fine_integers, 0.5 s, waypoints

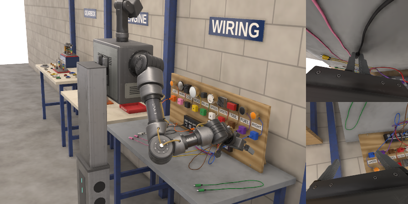R 448 -474 232, 80 22 -57, -27 96 0, 110. L 427 201 23, 5 -64 -77, 100 8 0, 12. Base. Camera -627 -1584 865, 46 85 -27, 88 -47 3
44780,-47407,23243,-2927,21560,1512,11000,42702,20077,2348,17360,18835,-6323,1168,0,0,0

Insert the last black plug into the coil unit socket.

44767,-47424,23244,-2927,21558,1511,11000,48816,24978,15220,11183,22221,-4020,0,0,0,-1
